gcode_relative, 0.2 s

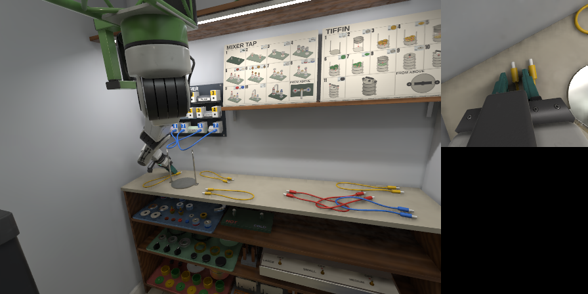R 919 425 20, 56 -19 -81, -32 -95 0, 33. Base. Camera -94 -295 476, 90 34 -26, 34 -94 -7

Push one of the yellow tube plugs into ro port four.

G4 P0
